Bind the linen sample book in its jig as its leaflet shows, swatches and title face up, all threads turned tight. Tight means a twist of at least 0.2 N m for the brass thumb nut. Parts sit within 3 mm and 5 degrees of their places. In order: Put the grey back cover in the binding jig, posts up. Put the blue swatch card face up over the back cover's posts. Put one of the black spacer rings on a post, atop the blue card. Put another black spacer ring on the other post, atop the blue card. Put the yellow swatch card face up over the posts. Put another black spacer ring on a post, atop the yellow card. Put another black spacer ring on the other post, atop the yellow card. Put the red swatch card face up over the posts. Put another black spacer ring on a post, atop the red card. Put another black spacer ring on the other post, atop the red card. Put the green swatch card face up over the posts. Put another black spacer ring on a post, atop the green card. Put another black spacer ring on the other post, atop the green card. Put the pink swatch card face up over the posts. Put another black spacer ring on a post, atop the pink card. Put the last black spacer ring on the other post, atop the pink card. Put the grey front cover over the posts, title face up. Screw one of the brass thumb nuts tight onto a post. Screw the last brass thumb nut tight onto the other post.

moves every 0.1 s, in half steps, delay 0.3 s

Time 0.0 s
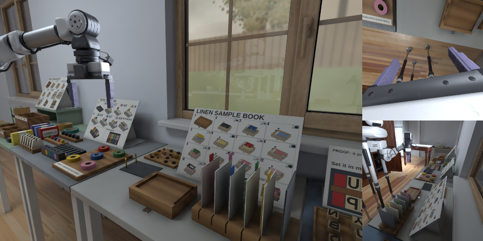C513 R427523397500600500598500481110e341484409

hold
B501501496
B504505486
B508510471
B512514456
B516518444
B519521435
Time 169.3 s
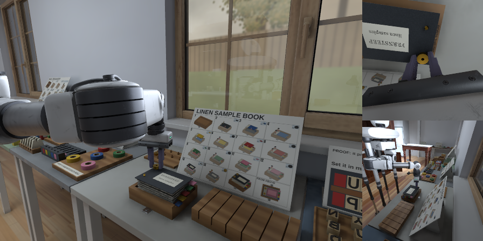C513 R473580410500600500412500547024e472514319

R501502502500616500500e500496500
R504502502500616500500
R504500502501616502500
R504500502500616500500
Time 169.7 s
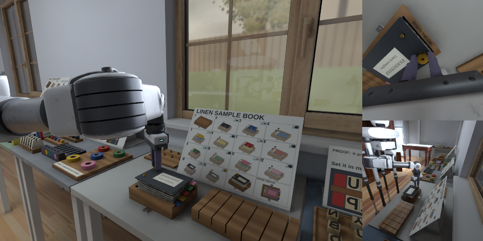C513 R473581410500600500473500596024e472512319

R503500500500616500500
R503500500500616500500
R503500500500608500510
R503500500500576500506
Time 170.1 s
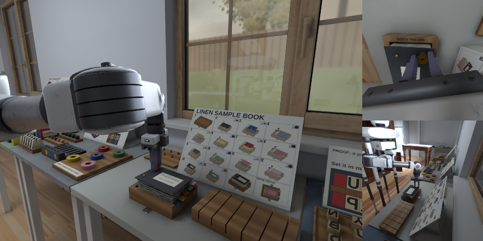C513 R473581410500600500553500585024e471509320

R503500500500538500500e500502500
R502500499500514500500
hold
R500500500
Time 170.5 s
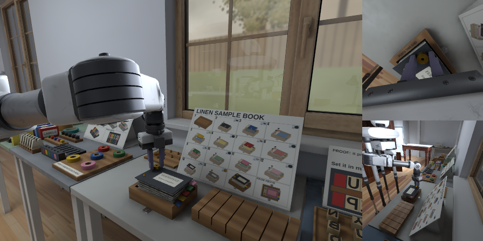C513 R474581410500600500590500545034e471507320

hold
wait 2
R500500500500454500500
R500500500500408500500
R500500500499386498500
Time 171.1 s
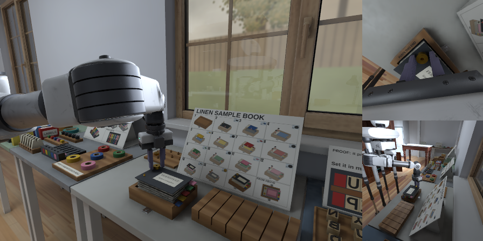C513 R474581410500600500590500543030e471508320

R500500500500386497500
R500500500500384497500
R500500500500384500500
R500500500499384498500
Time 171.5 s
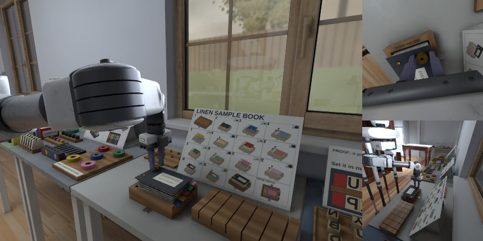C513 R474581410500600500549500587030e471510320

R500500500499386498500
R500500500502386499500
R500500500500386500500e502518496
R500500500499384498500
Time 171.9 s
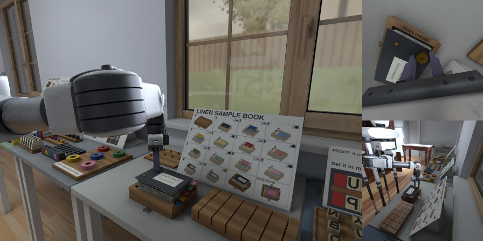C513 R474581410500600500460500592030e472512320

R500500500499384498500
R500500500502384499500
R500500500502386499500
R500500500499386498500
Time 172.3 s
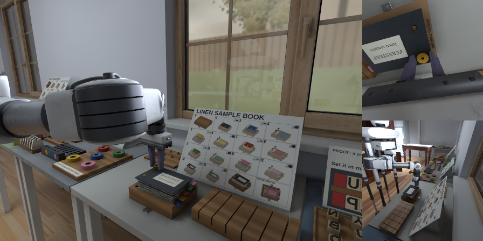C513 R474581410500600500410500543030e472514319

R500500500499384498500
R500500500500384500500
R500500500500386500500
R500500500499386498500
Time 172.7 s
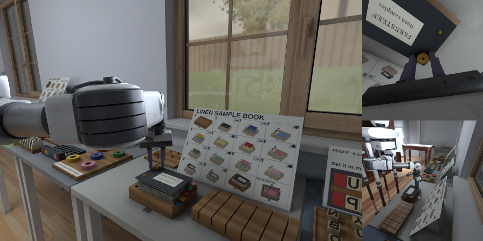C513 R474581410500600500411500454030e472516319

R500500500500384497500e500512497
R500500500500384500500
R500500500500384500500
R500500500499386498500
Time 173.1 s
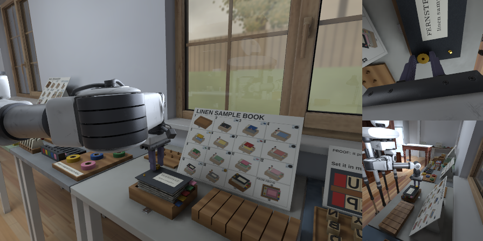C513 R474581410500600500464500407030e472517319

R500500500500386497500
R500500500499384498500
R500502500500390500483
R500502500500424500500
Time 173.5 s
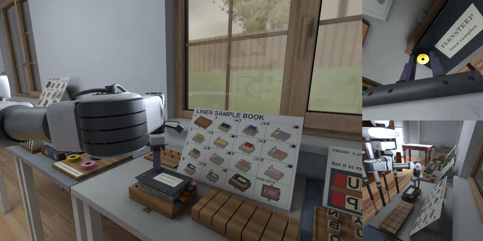C513 R474581410500600500543500410030e472518319

R500500500500462500500
hold
hold
hold
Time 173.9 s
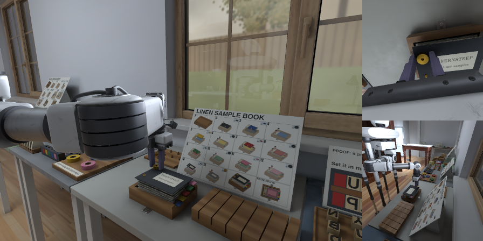C513 R474581410500600501589500454030e472519319

hold
hold
R500500500500546500500
R500500500500590500500e500500500
R500500500500612500500
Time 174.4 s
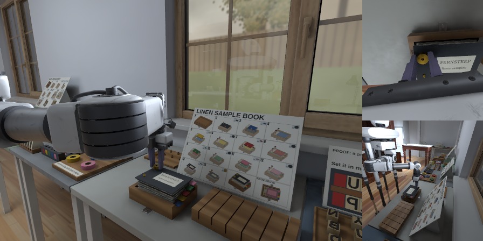C513 R474581410500600500590500456025e472519319

R500500500501614502500
R500500500501616502500
R500500500501616502500
R500500500501616502500e500502500
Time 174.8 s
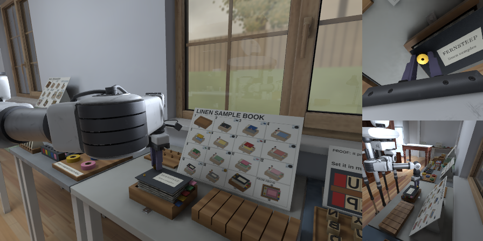C513 R474581410500600500530500405025e472518319

R498500501501616502500
R498500501501616502500
R500500503501614502500
R500500503501614502500
